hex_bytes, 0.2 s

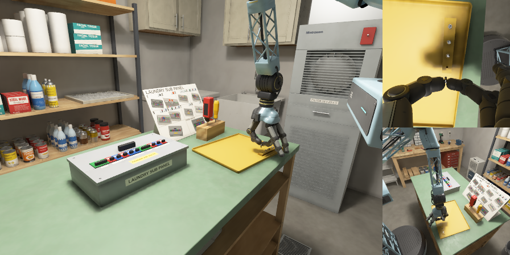R 322 367 905, 0 100 0, 65 0 -76, 1, tips 0 -14 158, 30 100 173, 0 10 160, -30 110 169. Camera 424, 0 31 95, 100 -1 0

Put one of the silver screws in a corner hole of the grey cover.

5ED79D76D80A7FE790FFF800800800800800800800800800800800800
